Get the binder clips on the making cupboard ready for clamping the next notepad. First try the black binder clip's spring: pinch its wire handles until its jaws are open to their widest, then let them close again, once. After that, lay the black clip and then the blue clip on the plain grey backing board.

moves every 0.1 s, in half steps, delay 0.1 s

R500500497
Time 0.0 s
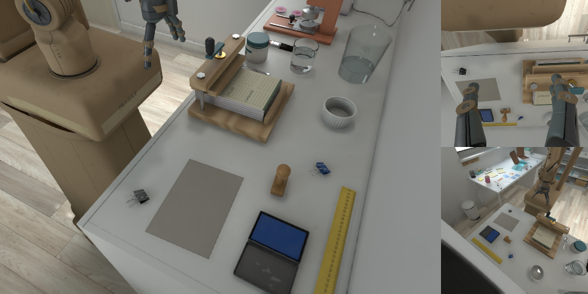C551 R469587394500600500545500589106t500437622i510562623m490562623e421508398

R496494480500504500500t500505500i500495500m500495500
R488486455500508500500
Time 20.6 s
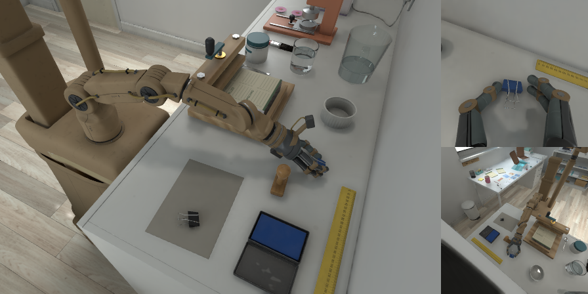C551 R562639354584550479488479403037t500474622i510525623m490525624e464604382

Rt500505500i500495500m500494500
Rt500501500i500499500m500498500
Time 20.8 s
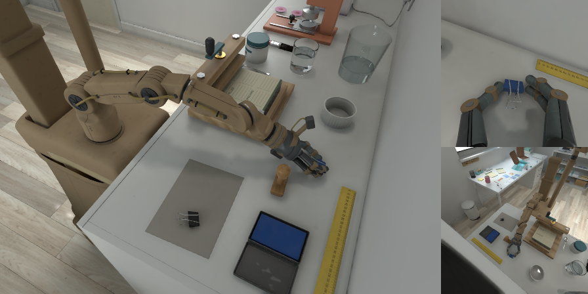C551 R562640354584550479488479403031t500477622i510523623m490522624e464604382

R497496500t500505499i500496499m500496499
R492484499t500507498i500495499m500495498
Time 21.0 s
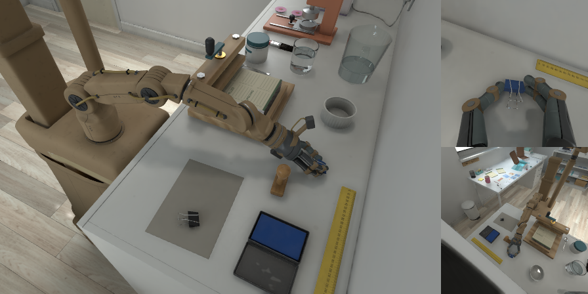C551 R562640354584550479488479403029t500478622i510521623m490521624e464604382

R487472501t500504499i500497499m500497499
R486464502t500503499i500498500m500496499
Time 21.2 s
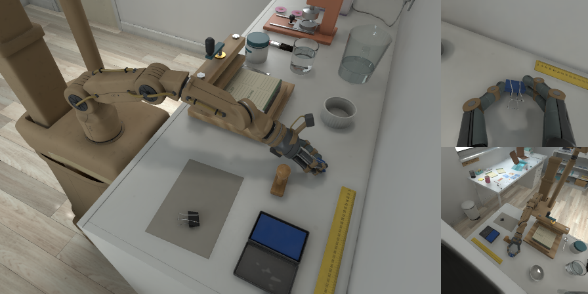C551 R561637354584549479488479403025t500480622i510518623m490520623e463602382

R486464502m500495499
R490478501
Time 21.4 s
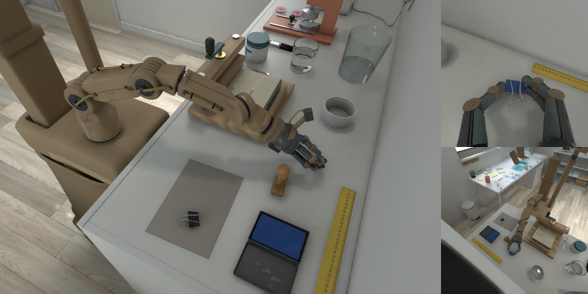C551 R559633354584549479488479403024t500480622i510518622m490521623e462599383

R496492498
hold
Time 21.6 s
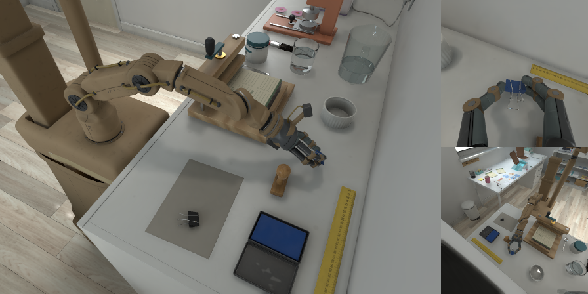C551 R559631355584549479488479403024t500480622i510517623m490520623e461596383

hold
R484472500
R469444501
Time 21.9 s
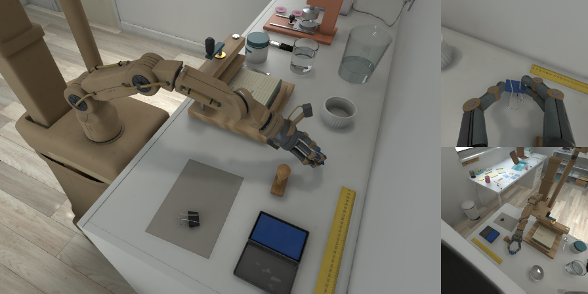C551 R559631355584550479488479403024t500480622i510517623m490520623e461596383

R448436495500502500500
R431440488500504500500t500504500i500499500m500495499
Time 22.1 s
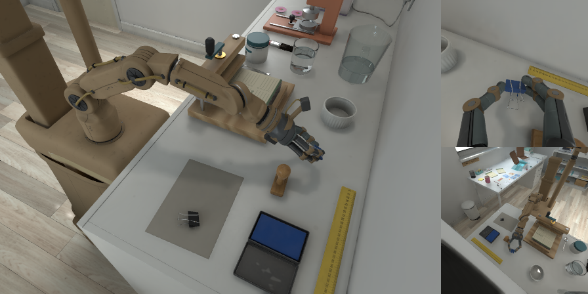C551 R555625355584549479488479403024t500480622i510517623m490520623e457591384

R414452480501504502500t500504499
R403470473501506502500t500505499i500498500m500494499
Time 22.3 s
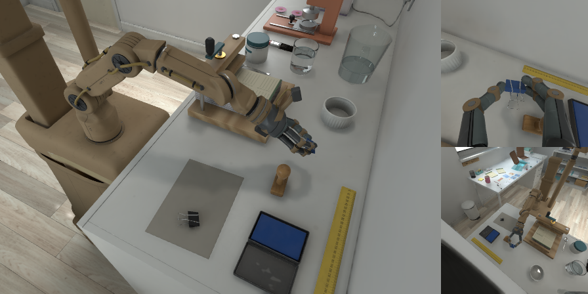C551 R548619354584549478487479403024t500480622i510517623m490520623e451583385

R397486470500506500500
R393500468498506501500t500504499
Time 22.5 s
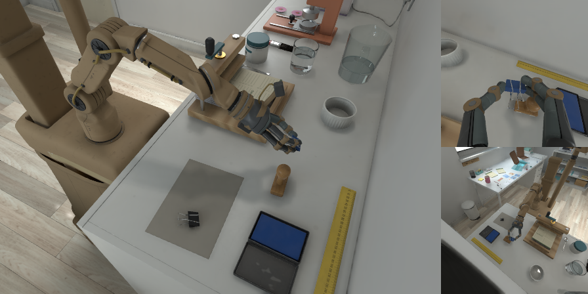C551 R538615351584549476485479403023t500481622i510516623m490520623e442576386

R395516467500506503500t500502500i500501500m500495499
R397530470501506502500m500496499
